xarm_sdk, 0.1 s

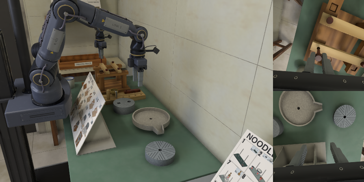R 472 -328 322, 0 0 -100, 0 -100 0, 59. L 460 451 239, 0 0 -100, 26 -97 0, 16. Base. Camera 114 -1280 726, 32 86 -41, 94 -34 1
right.set_servo_cartesian([471.7, -327.9, 322.5, -180.0, 0.1, 0.0])
right.set_gripper_position(457)
left.set_servo_cartesian([459.9, 451.2, 238.5, 179.9, 0.1, 14.9])
left.set_gripper_position(127)
base.move(0.0, 0.0, 0.0)

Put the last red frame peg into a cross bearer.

right.set_servo_cartesian([471.6, -328.0, 322.5, -180.0, 0.1, 0.0])
left.set_servo_cartesian([461.4, 451.4, 235.1, 180.3, -0.4, 14.9])
left.set_gripper_position(3)
